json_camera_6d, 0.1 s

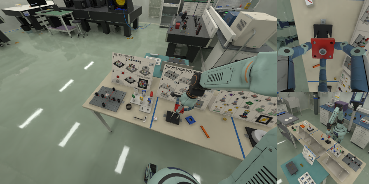R 282 108 613, -2 62 79, 73 -52 43, 53, tips 0 -39 146, 33 19 146, -22 13 145. Base. Camera 699, 0 -63 -78
{"arm": {"position": [0.282, 0.108, 0.613], "rotation": [-0.679, -0.586, 0.442, 0.734, -0.523, 0.433], "gripper": 0.053, "thumb": [0.000, -0.039, 0.146], "index": [0.033, 0.019, 0.146], "middle": [-0.022, 0.013, 0.145]}, "base": [0.000, 0.000, 0.000]}

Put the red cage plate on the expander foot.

{"arm": {"position": [0.281, 0.114, 0.620], "rotation": [-0.679, -0.579, 0.452, 0.734, -0.523, 0.433], "gripper": 0.038, "thumb": [0.000, -0.030, 0.145], "index": [0.025, 0.011, 0.143], "middle": [-0.018, 0.009, 0.143]}, "base": [0.000, 0.000, 0.000]}
